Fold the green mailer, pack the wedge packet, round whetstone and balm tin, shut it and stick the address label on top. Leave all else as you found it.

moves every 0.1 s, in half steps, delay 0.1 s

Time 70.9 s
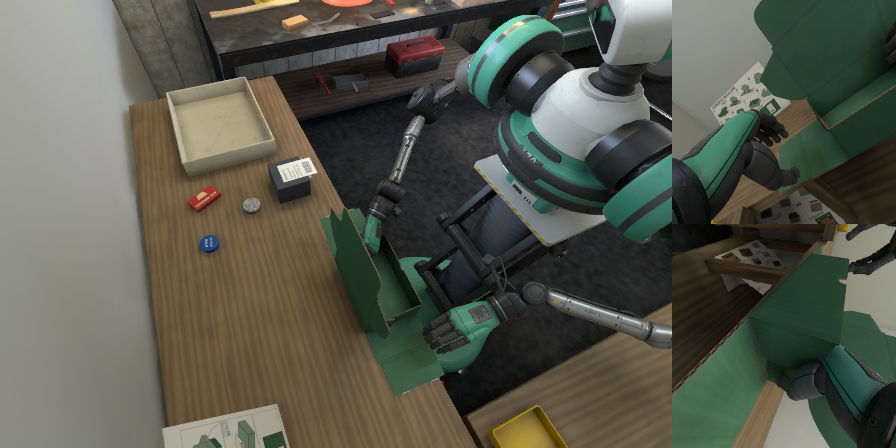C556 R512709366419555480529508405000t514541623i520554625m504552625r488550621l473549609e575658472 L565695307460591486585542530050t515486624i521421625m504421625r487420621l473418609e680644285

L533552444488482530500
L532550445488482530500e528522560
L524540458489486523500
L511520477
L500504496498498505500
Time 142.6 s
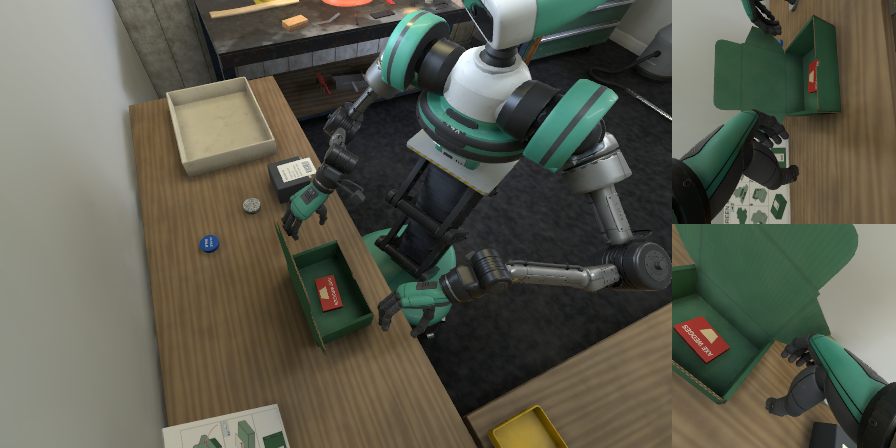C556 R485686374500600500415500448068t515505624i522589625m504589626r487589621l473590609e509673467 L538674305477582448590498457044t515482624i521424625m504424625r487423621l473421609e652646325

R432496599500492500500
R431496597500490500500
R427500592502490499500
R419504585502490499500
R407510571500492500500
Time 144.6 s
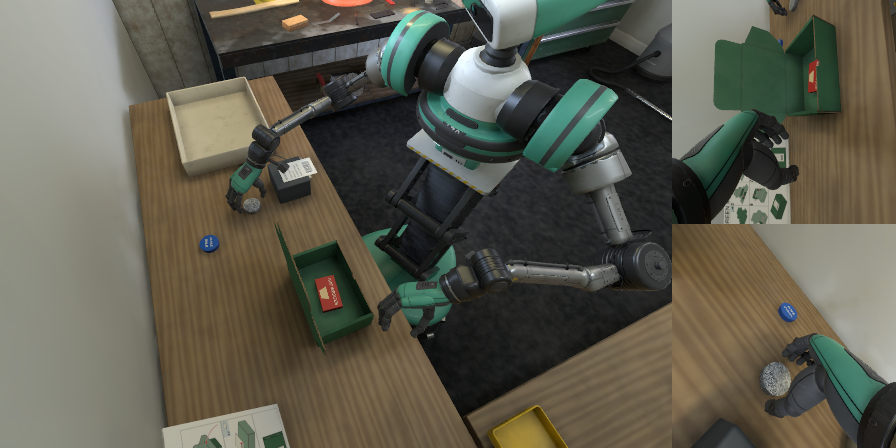C556 R437709413500600501425500434075t515502624i521592625m504592626r487592621l473592608e508665495 L538674305477582448590498457044t515482624i521424625m504424625r487423621l473421609e652646325

R501522502
R500512500
Rm500501500
R501510502501500497500
hold
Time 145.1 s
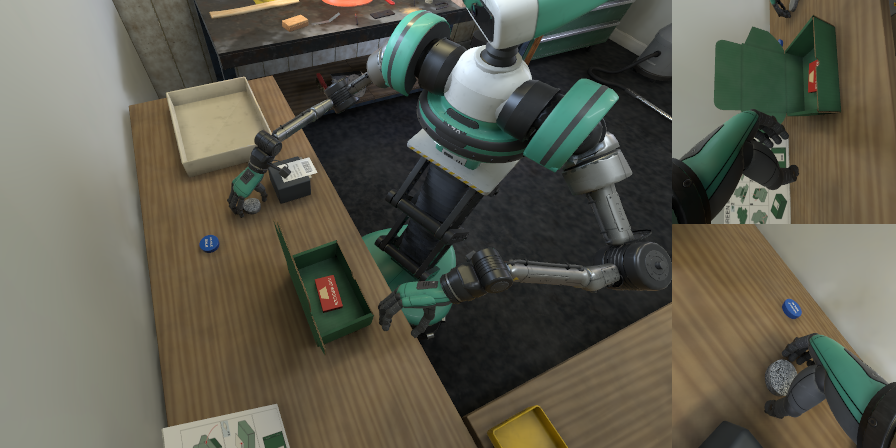C556 R437713413499600500425499434076t515501624i521592625m504592625r487593621l473592608e509666494 L538674305477582448590498457044t515482624i521424625m504424625r487423621l473421609e652646325

hold
R501504502t500506500i500495500m500495501r500495500l499495501
R501498502
Rr500495500l499495501
Rt500505500i500495500m500495500r500495500l500499499
Rt500505500i500495500m500495500r500495500l499502499
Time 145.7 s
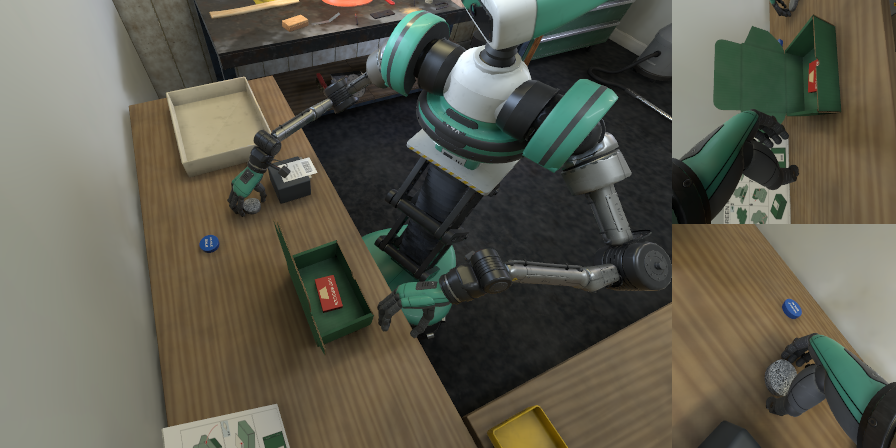C556 R437713413500600500425500434066t515507624i521588625m504588625r487588621l473583611e509666495 L538674305477582448590498457044t515482624i521424625m504424625r487423621l473421609e652646325

Rt500505500i500495500m500495500r500495500l499503498
Rt500505500i500495500m500495500r500495500l499504498
Rt500504500i500495500m500495500r500495500l499504498
R500500500t500504500i500495500m500495500r500495500l499508498
Rt500504500i500495500m500495500r500495500
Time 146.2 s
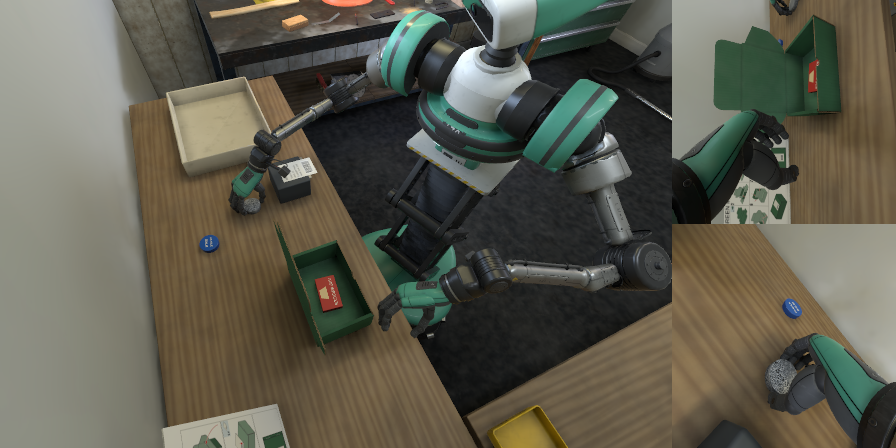C556 R437713413500600500425500434053t515513624i521581625m504582625r488580621l473583611e509666495 L538674305477582448590498457044t515482624i521424625m504424625r487423621l473421609e652646325

Rt500501500i501500500m500499500
Rt500508499i500497499m500499499
Rt501516498i500493499m500497499
R500498500t501521497i499490499m500495499l500499500
R500484500i500489499m500494499
R500468500t501519497i500487499m500492499r500498500
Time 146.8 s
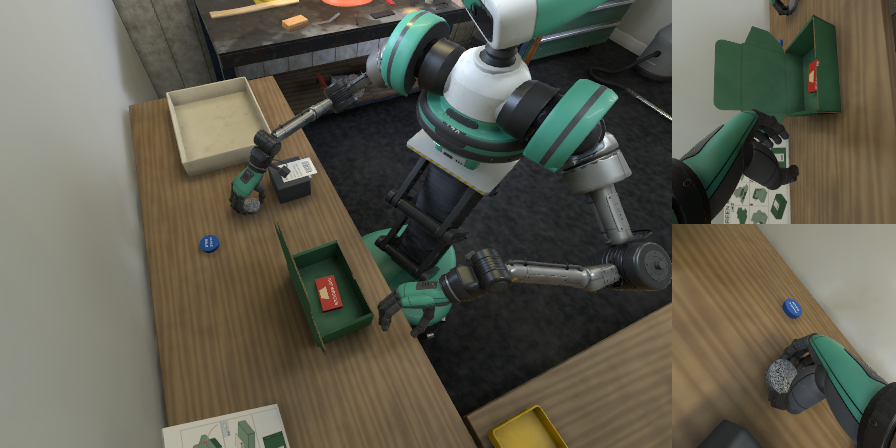C556 R437713413500600500425500434050t515516624i521580625m504581625r488576621l472590609e509666495 L538674305477582448590498457044t515482624i521424625m504424625r487423621l473421609e652646325

R500446500l500499500
R500438500l500498501
R500452500
R500478500
Ri499488498l500501500
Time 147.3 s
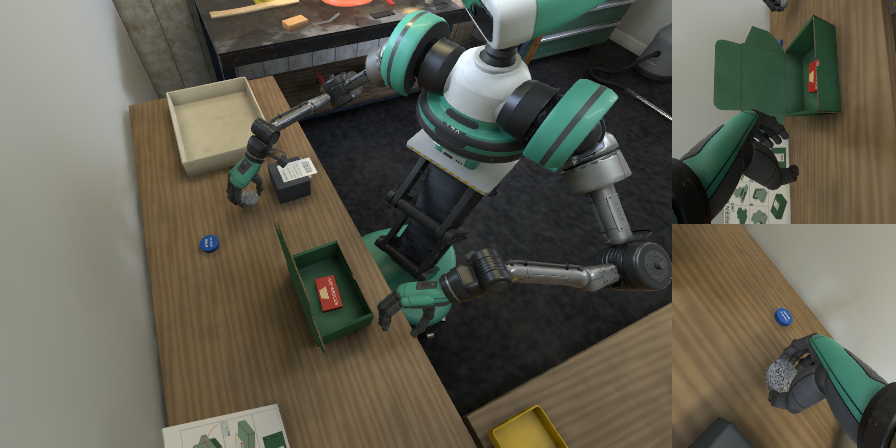C556 R437702413500600500425500434049t515516624i522580626m504580625r488574621l472588610e506663496 L538674305477582448590498457044t515482624i521424625m504424625r487423621l473421609e652646325

hold
hold
R520482464500496500500 L474500473
R543466428500492500500 L450500451
R570460414500490500500 L455500457
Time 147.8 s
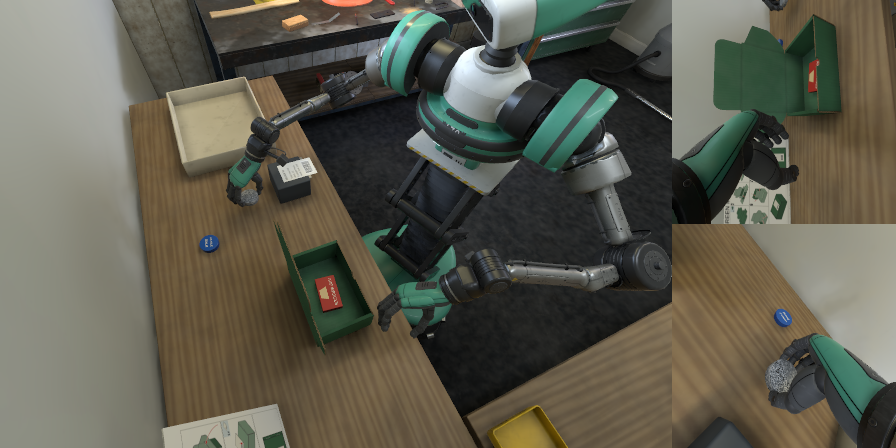C556 R438701412500600500426500433049t515516624i521579625m504580625r488574621l473588610e506663495 L537674304477582448590498457044t515482624i521424625m504424625r487423621l473421609e651646325

R584470429500490500500 L482500480
R604480457500490500500
R616488483500490500500
R620494492500490500500 L502498504
R617492484499490498500
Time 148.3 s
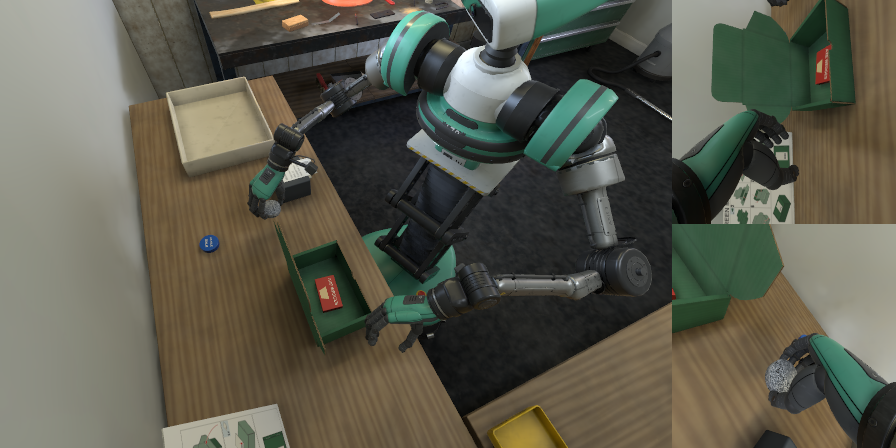C556 R460694397500600500431500427049t515516624i521579625m504580625r488574621l473588610e507667491 L531674298477582448590498457044t515482624i521424625m504424625r487423621l473421609e644648324

R612486469499490498500
R606478456502490499500
R602472445500490500500
R598470440500492500500
R588474429
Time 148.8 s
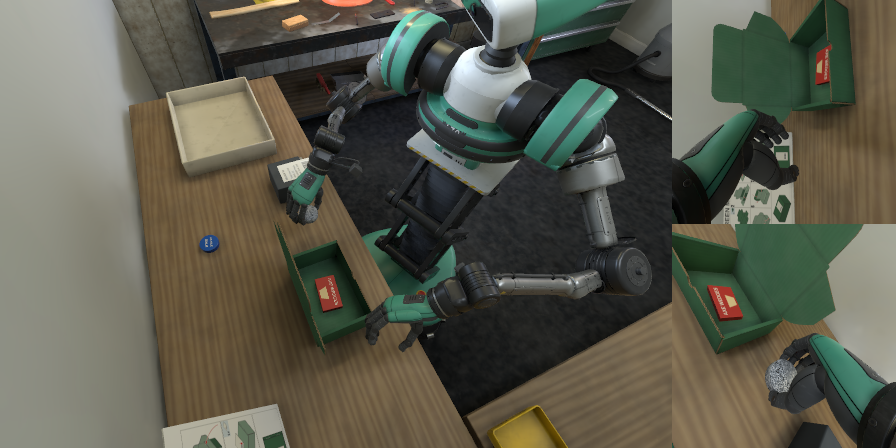C556 R488690388500600500438500422049t515516624i521579625m504580625r488574621l473588610e512672487 L531674298477582448590498457044t515482624i521424625m504424625r487423621l473421609e644648324

R572478415500504500500
R549488399499516498500
R531496388499524498500
R519500382500528500500
R513502383500530500500e506478378
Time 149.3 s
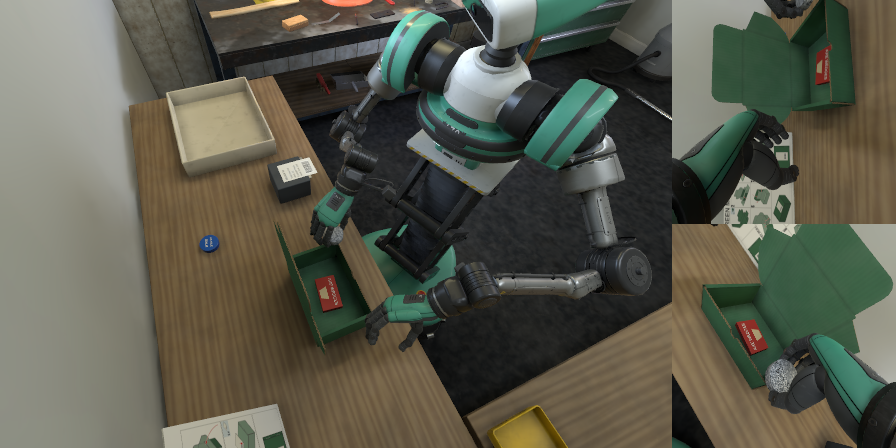C556 R503686369500600500434500425049t515516624i521579625m504580625r488574621l473588610e514677460 L531674298477582448590498457044t515482624i521424625m504424625r487423621l473421609e644648324

R506510387498528501500e484456392
R497520391498524501500e482450407
R486538400498516501500e501460422
R479554415
R483572446
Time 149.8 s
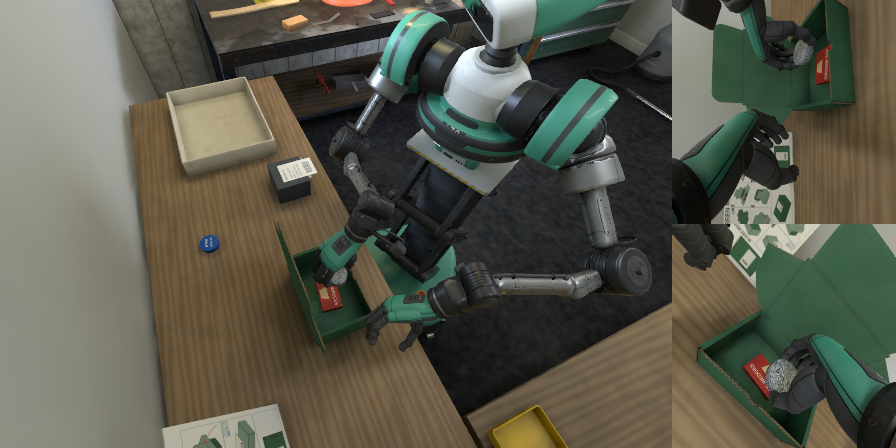C556 R505690338500600501418501442049t515516624i521579625m504580625r488574621l473588610e514668433 L531674298477582448590498457044t515482624i521424625m504424625r487423621l473421609e644648324

R491578476
R496570497
R497550504
R497526504
hold
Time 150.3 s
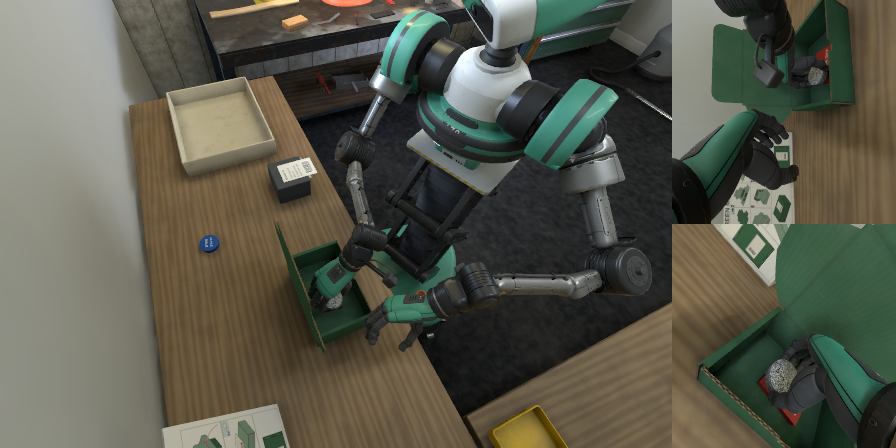C556 R503706331501600500418501443049t515516624i521579625m504580625r488574621l473588610e518668430 L531674298477582448590498457044t515482624i521424625m504424625r487423621l473421609e644648324

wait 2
Rt501515498i499491499m501494499
Rt500505500i500497500m500498500
R500500500t500499500i500501500m500501500r500501500
Rt500499500i500501500r500502500
Rt500499500i500502500m500502500r500503500l500502499
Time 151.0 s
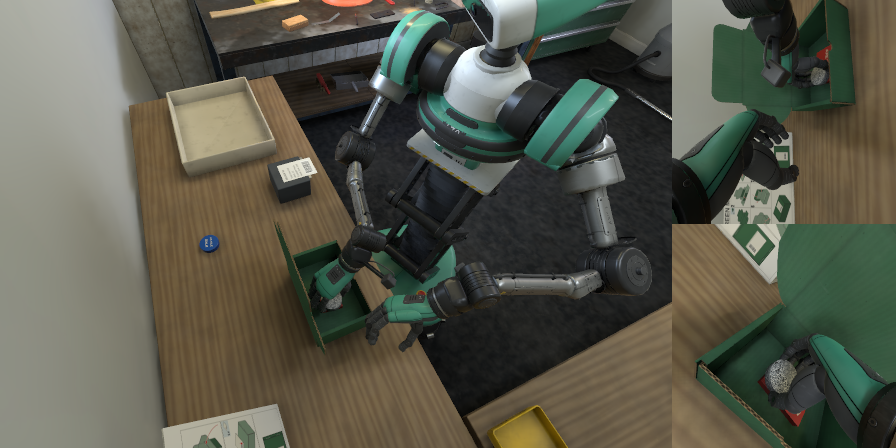C556 R503708331501600500418500443051t515514625i521580625m504581626r488574621l473588610e518669430 L531674298477582448590498457044t515482624i521424625m504424625r487423621l473421609e644648324

Rt500498500i500502500m500503500r500503500l500503499
Rt500493500i500506500m500506500r500507500l500507498
Rt500492500i500507500m500507500r500512500
Ri500505500m500504500l499507497
Rl500503499
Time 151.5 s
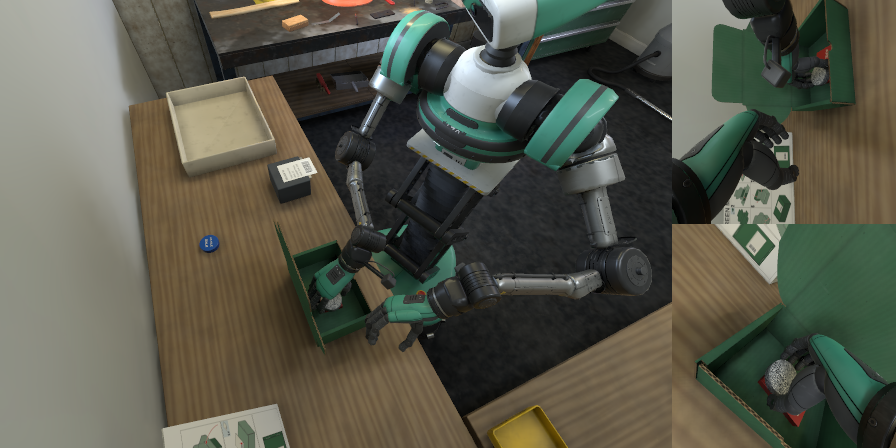C556 R503708331501600500418500443063t515508625i521586625m504587626r488582622l473593608e518669430 L531674298477582448590498457044t515482624i521424625m504424625r487423621l473421609e644648324

Rl499500500
Rl500498501
R500492500l500496502
R500458500l501496501
R503422505
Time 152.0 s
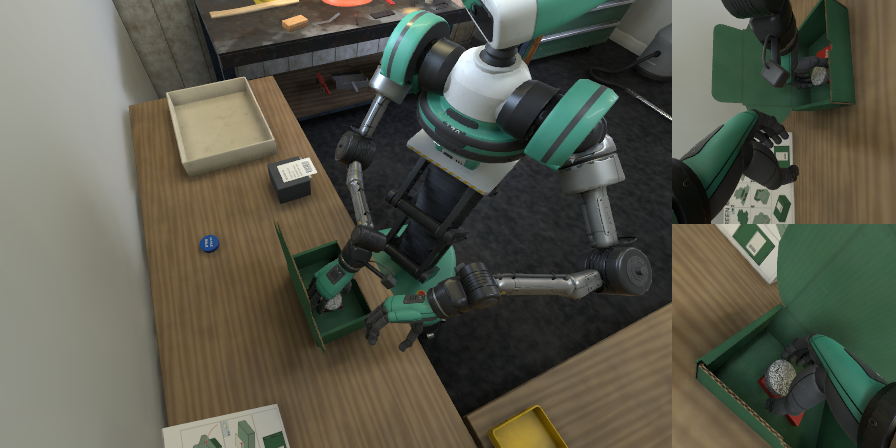C556 R503707331501600500418500443068t515505625i521588625m504588626r488588621l472594608e518669430 L531674298477582448590498457044t515482624i521424625m504424625r487423621l473421609e644648324

R510408531e477492508
R514418562
R502442588l499503499e463508557
R484462601502502499500e460510574
R464480606e460510588
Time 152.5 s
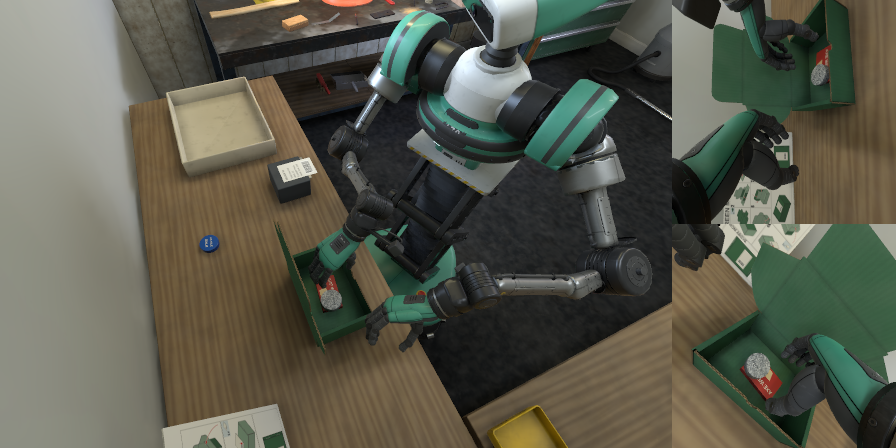C556 R504689341500600499418500443068t515505625i521588625m504588626r488588621l474587610e513669436 L531674298477582448590498457044t515482624i521424625m504424625r487423621l473421609e644648324

R453490606
R448494605
R445496604
R442496603502502499500
R438496598
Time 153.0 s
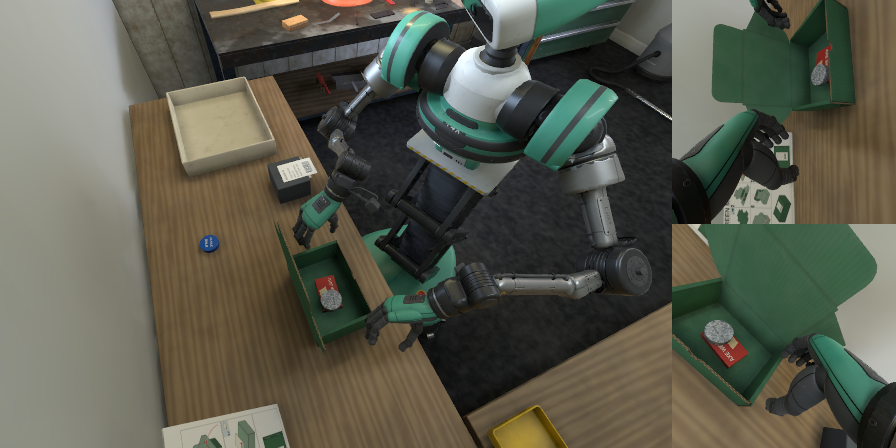C556 R492685369500600499417500444068t515505625i521588625m504588626r488588621l473588609e505670459 L531674298477582448590498457044t515482624i521424625m504424625r487423621l473421609e644648324

R428496585
R413500568e480468578
R398504542500502500500e479468550
R390506519
R386508497
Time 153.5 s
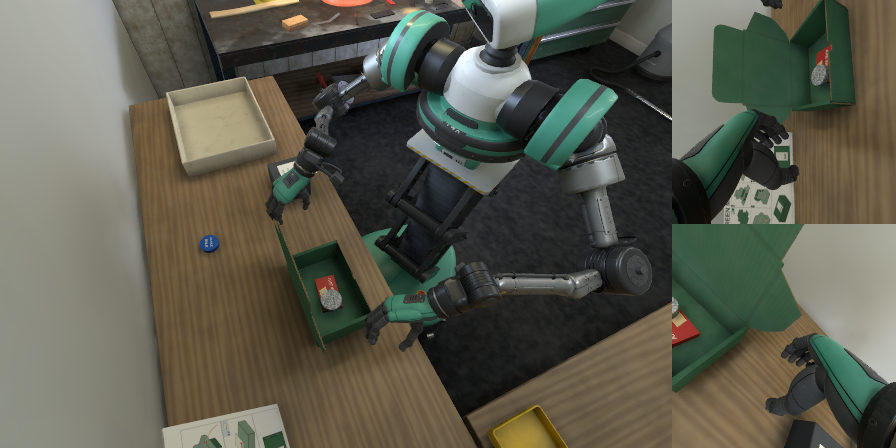C556 R471685386500600500417500445068t515505625i521588625m504588626r488588621l473588609e500665480 L531674298477582448590498457044t515482624i521424625m504424625r487423621l473421609e644648324

R387508485501502502500
R387508481
R389510480
R386510479
R386510479498502501500
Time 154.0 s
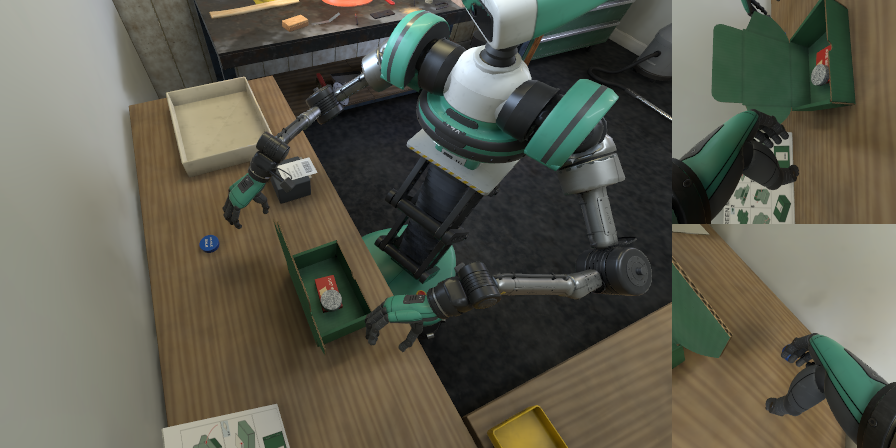C556 R445688383501600500416501446068t515505625i521588625m504588626r488588621l473588609e495660474 L531674298477582448590498457044t515482624i521424625m504424625r487423621l473421609e644648324

R386508479
R388510478499502503500
R395518479
R407532482501502502500
R440554486
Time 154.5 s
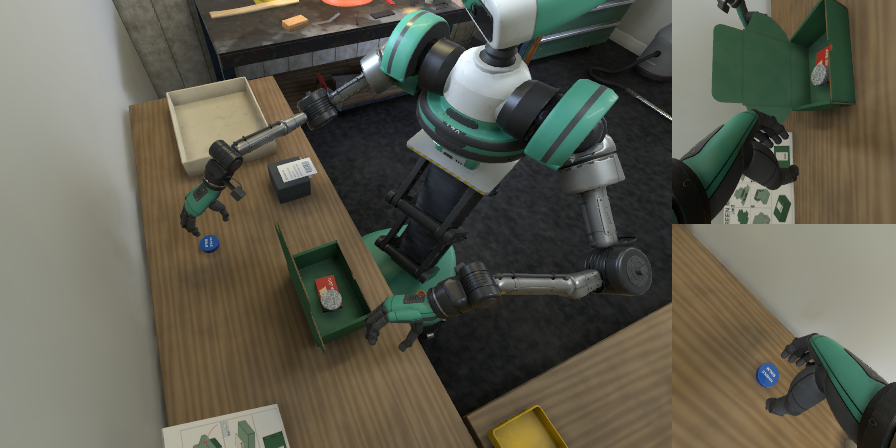C556 R415692378501600500416501446068t515505625i521588625m504588626r488588621l473588609e490653458 L531674298477582448590498457044t515482624i521424625m504424625r487423621l473421609e644648324

R474568492
R495552498
R500522500
R501502497499500503500
hold
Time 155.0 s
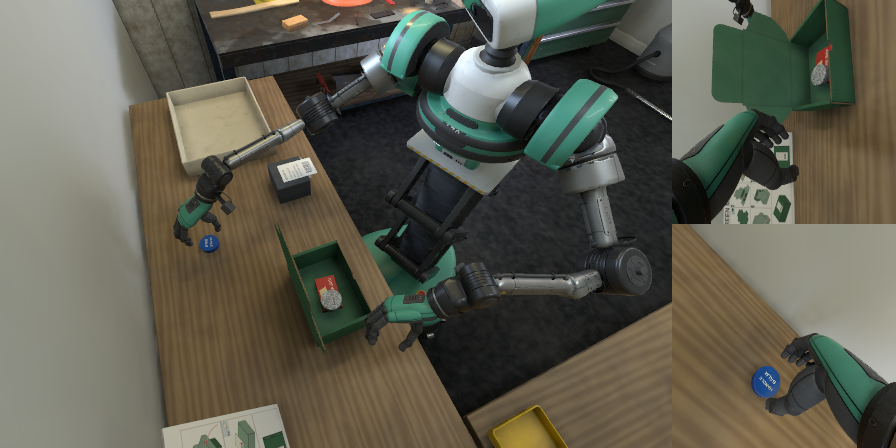C556 R409702377501600500415501447068t515505625i521588625m504588626r488588621l473588609e490651449 L531674298477582448590498457044t515482624i521424625m504424625r487423621l473421609e644648324

R502500499
hold
R503512501t500496500i500504500m500504500r500504500l499506498
R508536498500502500500
R510550498r500504500
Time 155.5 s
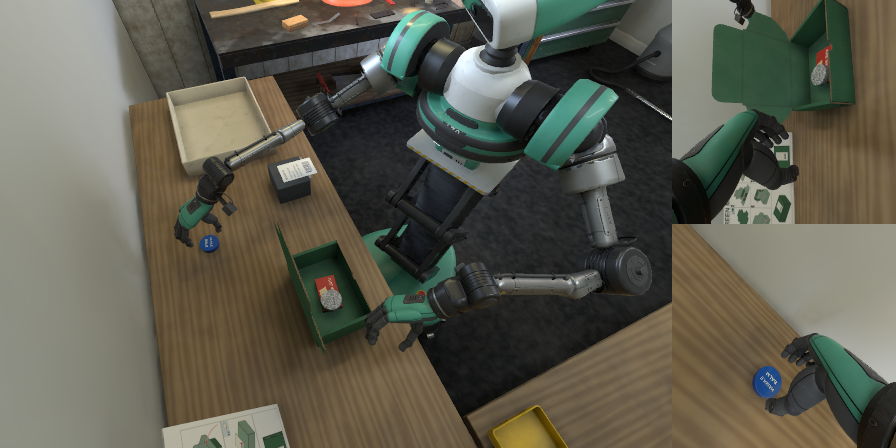C556 R410704377500600500415500447072t515504625i521590626m504590626r488590622l473590609e490652449 L531674298477582448590498457044t515482624i521424625m504424625r487423621l473421609e644648324

R505548497
R502536499
R502528499
R501516502
hold
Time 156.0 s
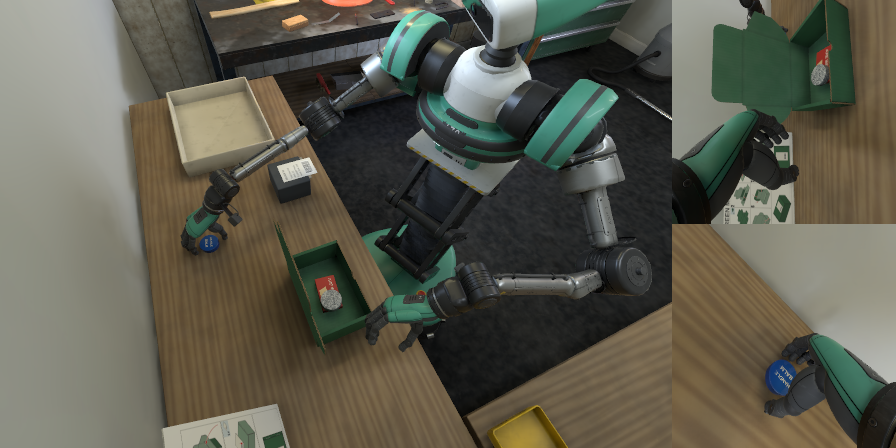C556 R411714376500600500415500448076t515501625i521592625m504592625r487593622l472594607e492654447 L531674298477582448590498457044t515482624i521424625m504424625r487423621l473421609e644648324

R501506502
hold
Rm501500500
Rt500502500i500498500m501497500r500497500l500497501
R501502502t500504500i500495500m500495500r500495500l500495502
R501498502r500495500l500496501
Rt500504500i500495500m500495500r500495500l500494501
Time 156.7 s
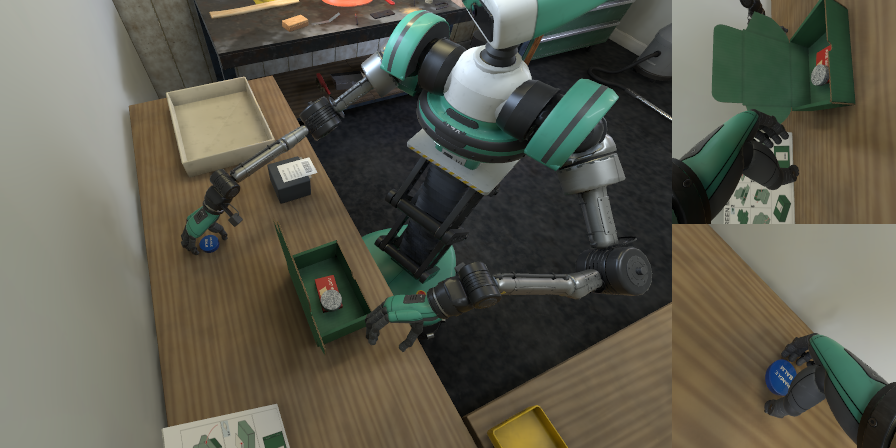C556 R411714376500600500415500448072t515503625i521589625m504590625r488590622l472591609e492654447 L531674298477582448590498457044t515482624i521424625m504424625r487423621l473421609e644648324

R500498500t500504500i500495500m500495500r500495500l500496500
Rt500504500i500495500m500495500r500495500l500499499
Rt500504500i500495500m500495500r500495500l499502498
Rt500504500i500495500m500495500r500495500l499503498
Rt500504500i500495500m500495500r500495500
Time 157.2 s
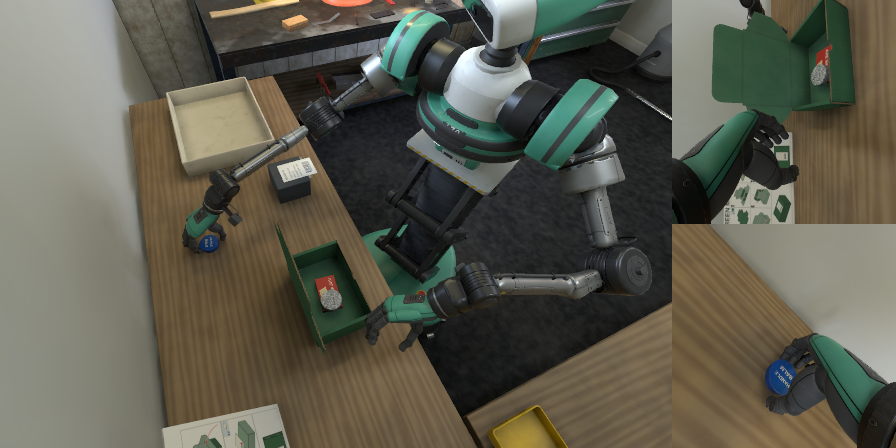C556 R411713377500600500415500448059t515508625i521582625m504582625r488582622l473584610e492654447 L531674298477582448590498457044t515482624i521424625m504424625r487423621l473421609e644648324

Rt500504500i500495500m500495500r500495500l500498499
Rt500504500i500495500m500495500r500495500l500495500
Rt500499500i500495500m500500501r500495500l500494500
Rt500501500i500499500r500496500l500493500
Rt500509499i500497499m500498499l500494500
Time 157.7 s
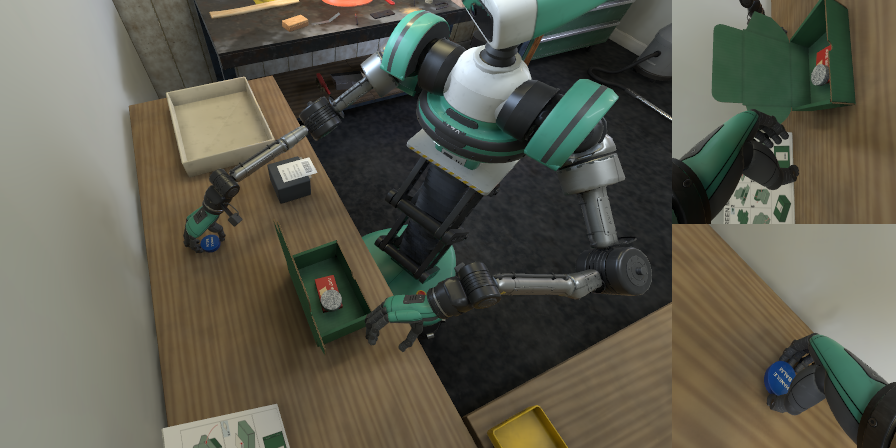C556 R411713376500600500415500448053t515510625i521577626m504578626r488575622l473580609e492654447 L531674298477582448590498457044t515482624i521424625m504424625r487423621l473421609e644648324

R501498502t501518498i499494499m500496499
R500486500t501522497i499490498m500494498
R500468500t501520497
R500446500t501521497i500487498m500491498r500497500l500498500
R501438502t501520497
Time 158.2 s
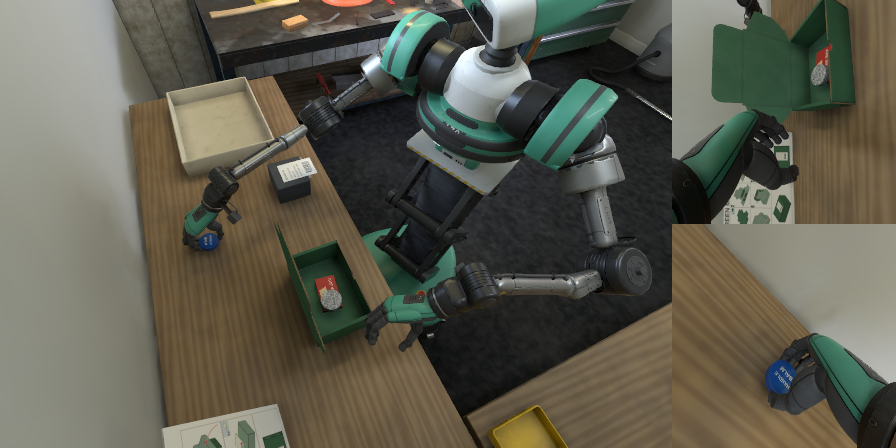C556 R411710376500600500415500448049t515514624i521577625m504578625r488573622l473575609e492653448 L531674298477582448590498457044t515482624i521424625m504424625r487423621l473421609e644648324

R502454499l500498500
R500480500
R500496500
hold
hold
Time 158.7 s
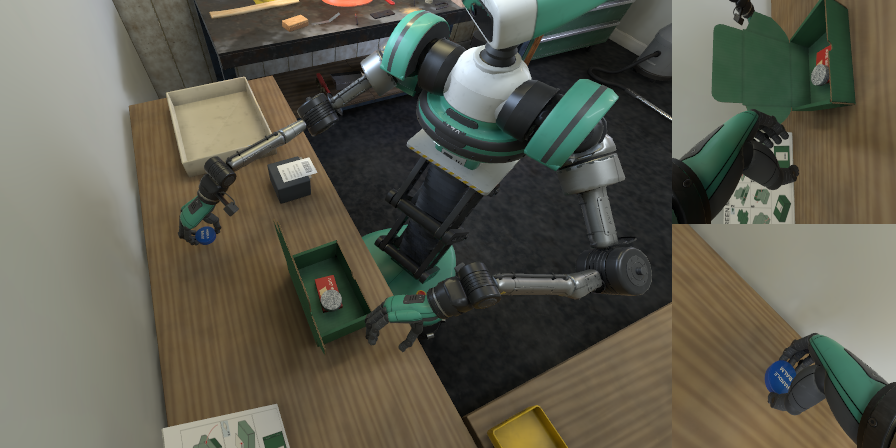C556 R411702376500600500415500448049t515513624i521577625m503577625r488570622l473573609e491652450 L531674298477582448590498457044t515482624i521424625m504424625r487423621l473421609e644648324

R541484507e503518543
R585468515
R611460520500498500500
R612456522
R611456520
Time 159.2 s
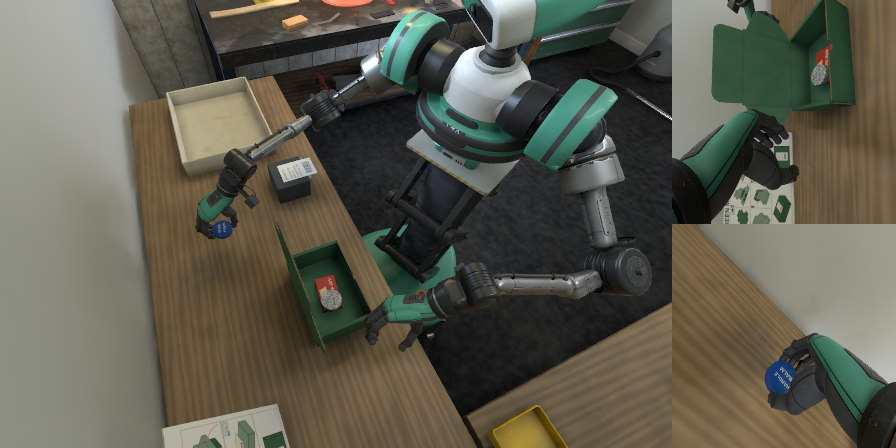C556 R426696379499600500415499447049t515513624i521577625m503577625r488570622l473573609e492658462 L531674298477582448590498457044t515482624i521424625m504424625r487423621l473421609e644648324

R611458520501498497500
R609460519
R610458521501496497500
R610456521
R611456518
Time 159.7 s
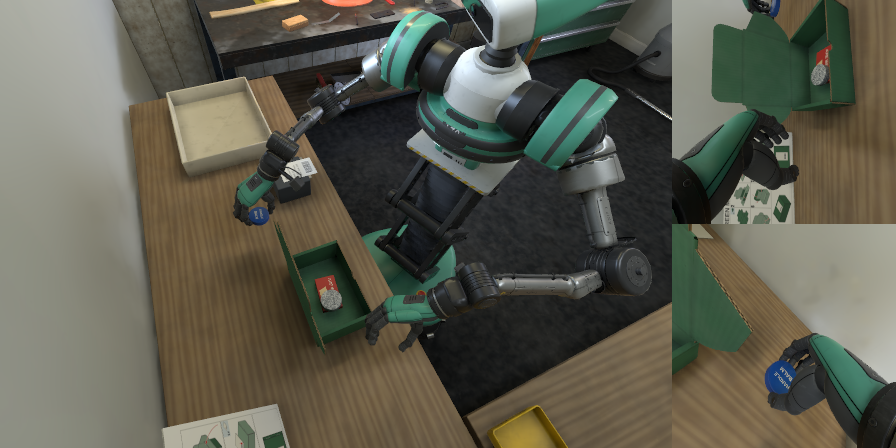C556 R453685384500600499416499446049t515513624i521577625m503577625r488570622l473573609e496662476 L531674298477582448590498457044t515482624i521424625m504424625r487423621l473421609e644648324

R612460511502498499500
R611466500
R607478478
R599492453501498497500e507518441
R586508426
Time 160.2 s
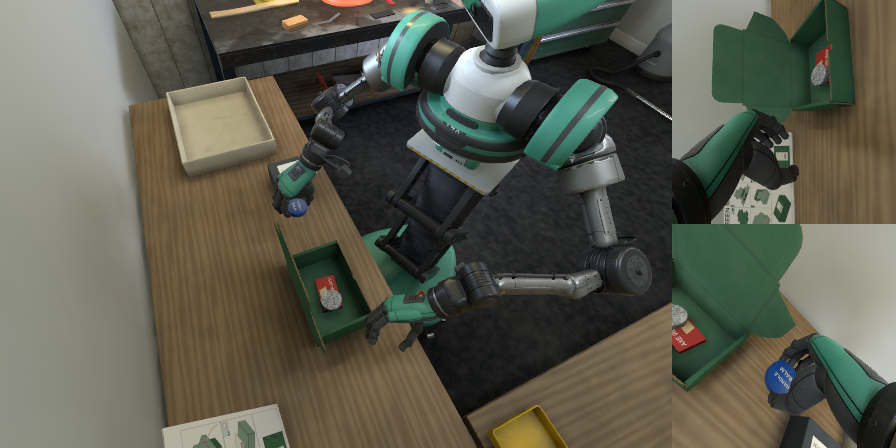C556 R477678385499600500416499445049t515513624i521577625m503577625r488570622l473573609e499664477 L531674298477582448590498457044t515482624i521424625m504424625r487423621l473421609e644648324

R571520411500498500500
R560528403500498500500
R555532401500498500500
R550534401
R539540404498498501500
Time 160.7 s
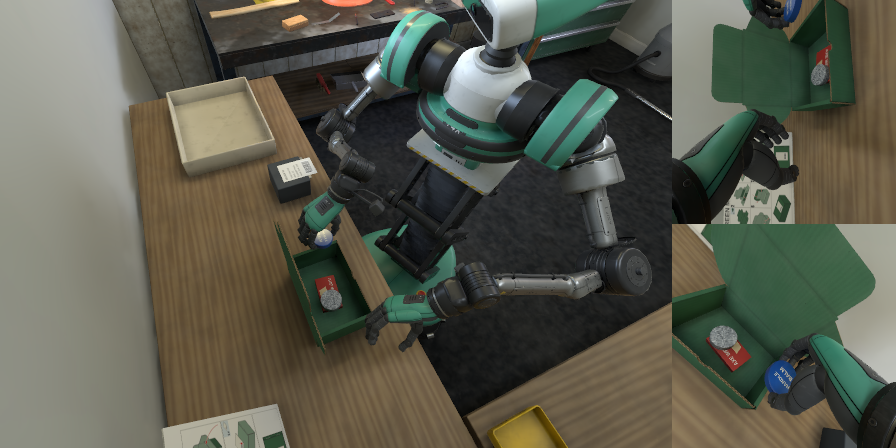C556 R496684361500600501417501444049t515513624i521577625m503577625r488570622l473573609e504669455 L531674298477582448590498457044t515482624i521424625m504424625r487423621l473421609e644648324

R510552418
R482568435
R476578463e507502492
R484582485
R493568499
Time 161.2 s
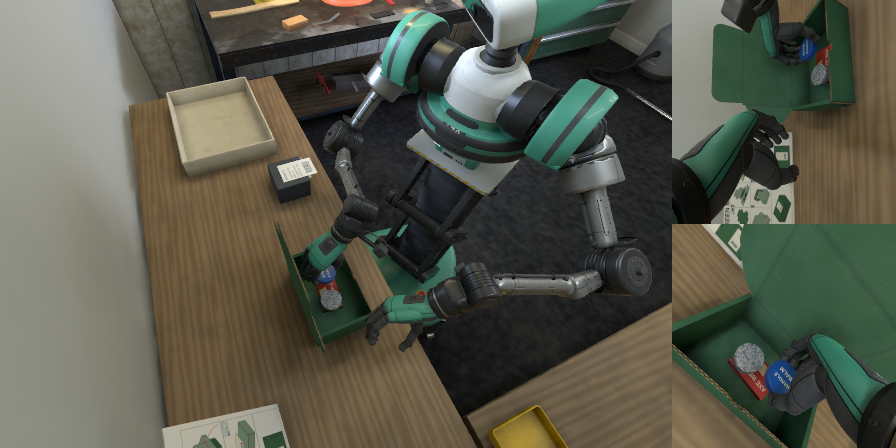C556 R497699345500600501418501443049t515513624i521577625m503577625r488570622l473573609e509669442 L531674298477582448590498457044t515482624i521424625m504424625r487423621l473421609e644648324

R499548503
R501522502
hold
R498500501
hold
hold
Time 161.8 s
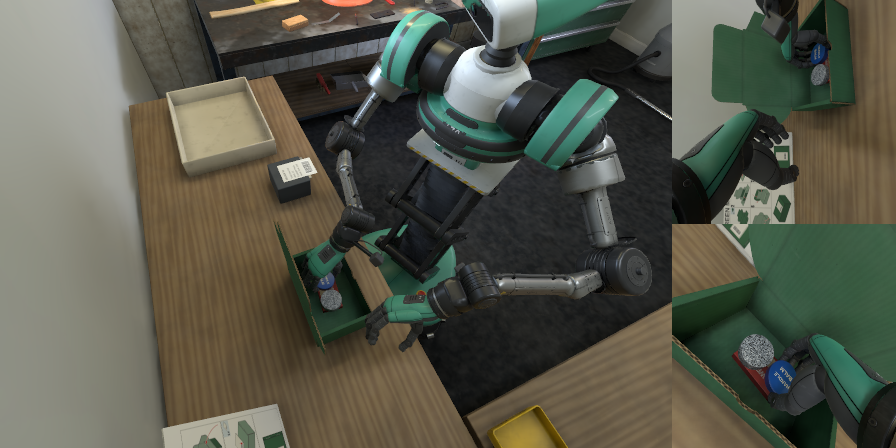C556 R497708345500600500418500443049t515513624i521577625m503577625r488570622l473573609e511671444 L531674298477582448590498457044t515482624i521424625m504424625r487423621l473421609e644648324

hold
Rt500516498i499491499m501494499 L499494494511490504500t500498500i500502500m500502500r500503500l500502500
R500500500t500505500i500497500m500498500 L498490487523482507500t500495500i500504500m500504500r500505500l500504500
Rt500499500i500501500m500501500r500501500l500501500 L499488485528476509500i500504500m500504500l500504500
R500494500t500499500i500501500m500501500r500502500l500502500 L500490482528476509500i500504500m500504500r500504500l500504500
R502462499t500499500i500502500m500502500r500503500l500503500 L501490484528474509500t500501500i500499500m500499500l500504500
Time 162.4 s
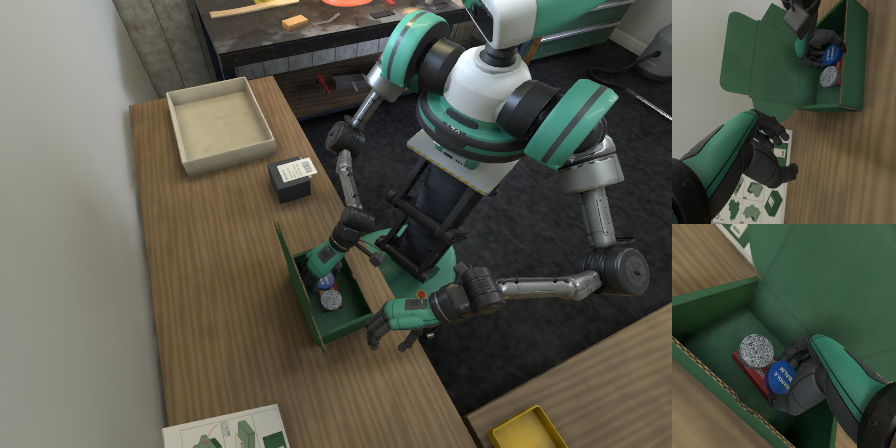C556 R497708345500600500418500443051t515512625i521577625m504578626r488570622l473573609e511671444 L531673296479587456594506466037t515479624i521427625m504427625r488428621l473424609e643649324

R504426503t500498500i500502500m500502500r500503500l500503500 L501488484530474508500t500491499i500504500m500502500
R517408516t500495500i500506500m500506500r500507500l500507500 L499488485530476508500t500499500i500501500
R527412534499500498500t500493500i500509500m500509500r500514500l500515500 L501488484528476509500t500493499i500504500
R523424558495500494500t500495500m500507500r500514500e483500535 L501490484528476509500t502480494i500511497m500507498
R507436576489500490500t500498500r500510500e477504564 L501490484528476509500t500498500i500501500m500501500
